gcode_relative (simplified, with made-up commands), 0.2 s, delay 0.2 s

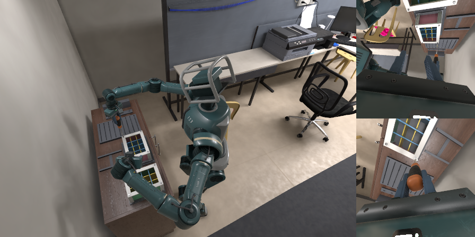R 590 -65 1075, -1 1 -100, 43 90 1, 29. L 389 258 1161, 1 -71 -71, 100 1 0, 46. Base. Camera 141 758 1975, 4 -69 -72, -100 -6 -1

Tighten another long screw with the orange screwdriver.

T1 G91 G1 X-0.4 Y-0.4 Z-0.2 A-0.1 B0.0 C-23.6 S0.2
